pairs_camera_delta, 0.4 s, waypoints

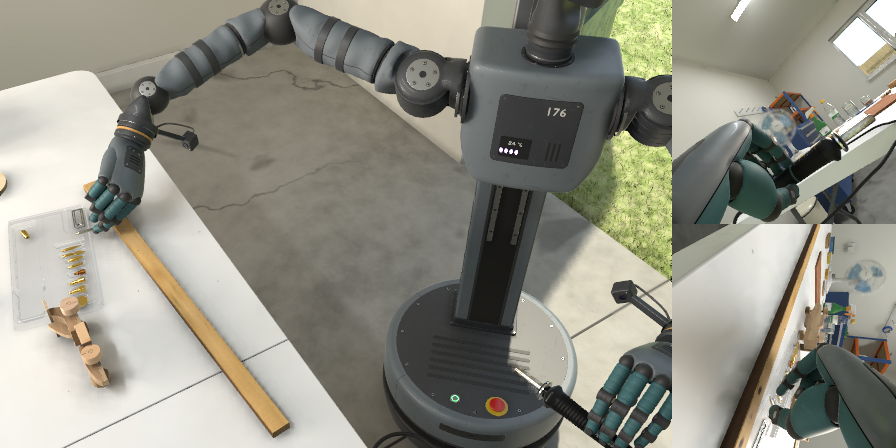R -386 -5 1118, -68 70 23, 40 61 -68, 4, tips 15 33 125, 16 60 126, 6 44 74, -10 40 66, -21 39 59. L 304 234 790, -58 81 -4, 46 37 81, 15, tips 14 -30 124, 20 -61 125, 3 -60 125, -13 -59 121, -28 -57 109. Camera 771, 0 -74 -67

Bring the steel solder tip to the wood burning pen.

R: position x=-2 y=+1 z=+0 grip=+1 thumb thumb_x=+0 thumb_y=+0 thumb_z=+0 index index_x=+0 index_y=+0 index_z=+0 middle middle_x=-1 middle_y=+0 middle_z=+0 ring ring_x=-1 ring_y=+0 ring_z=-1 little little_x=+0 little_y=+0 little_z=+0 | L: position x=+0 y=+0 z=+0 rotation rx=+0.1 ry=-0.1 rz=+0.1 grip=-15 thumb thumb_x=+2 thumb_y=-19 thumb_z=-7 index index_x=+0 index_y=+11 index_z=-4 middle middle_x=+0 middle_y=+6 middle_z=-3 ring ring_x=+0 ring_y=+2 ring_z=-1
